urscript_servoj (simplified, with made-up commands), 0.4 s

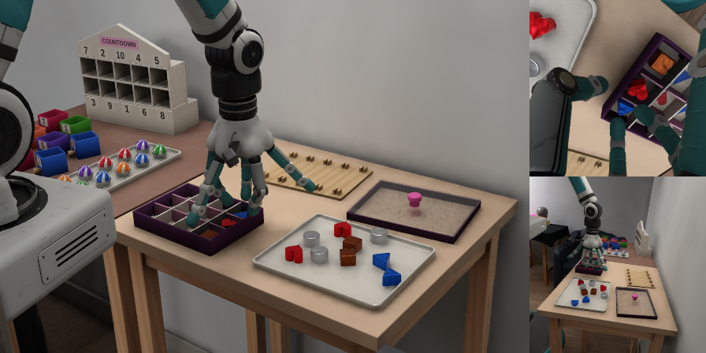R joints 17 22 125 0 32 -74, 463 -119 69, 0 0 -100, 54 84 0, 40, tips 0 -30 147, 109 -35 133, 16 22 147, -16 22 147, -107 -35 134. Torso joints 661. Camera -480 -670 613, 80 43 -42, 46 -89 -4
servoj([0.2916, 0.3857, 2.1872, 0.0046, 0.5662, -1.2951])
rq_move(190)
set_thumb([0.000, -0.030, 0.147])
set_index([0.109, -0.035, 0.133])
set_middle([0.016, 0.022, 0.147])
set_ring([-0.016, 0.022, 0.147])
set_little([-0.107, -0.035, 0.134])
set_torso([0.661])

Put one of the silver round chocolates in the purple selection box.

servoj([0.4759, 0.4915, 2.0136, -0.0051, 0.6409, -1.9206])
rq_move(189)
set_thumb([0.000, -0.029, 0.146])
set_index([0.111, -0.036, 0.131])
set_middle([0.017, 0.023, 0.146])
set_ring([-0.017, 0.023, 0.147])
set_little([-0.113, -0.036, 0.129])
